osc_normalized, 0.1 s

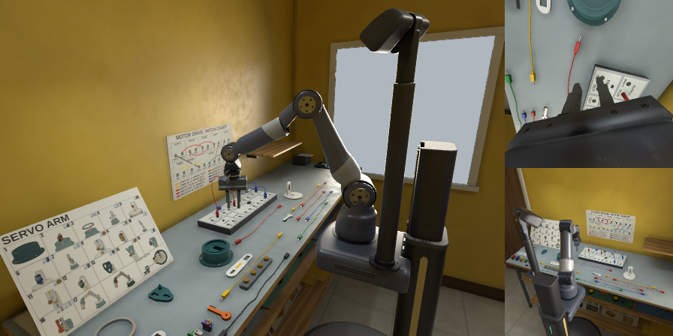R 516 136 141, 1 -1 -100, 86 51 1, 30. Base. Camera -106 1036 606, 49 -83 -27, -87 -50 -3

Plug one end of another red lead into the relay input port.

[-0.039, 0.006, -0.050, 0.133, 0.060, -0.111, 0.46, 0.000, 0.000, 0.000]
